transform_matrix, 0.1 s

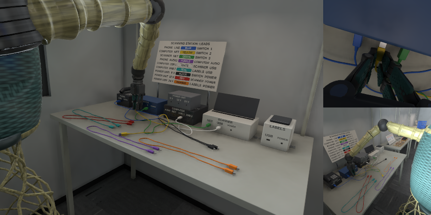R 804 143 827, 0 1 -100, 6 -100 -1, 13. Base. Camera -68 -806 1188, 73 62 -27, 66 -75 4
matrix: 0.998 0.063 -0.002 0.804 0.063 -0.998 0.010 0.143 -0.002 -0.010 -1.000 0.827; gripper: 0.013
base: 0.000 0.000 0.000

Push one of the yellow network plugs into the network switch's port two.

matrix: 0.998 0.062 -0.001 0.812 0.063 -0.998 0.010 0.143 -0.001 -0.010 -1.000 0.826; gripper: 0.007
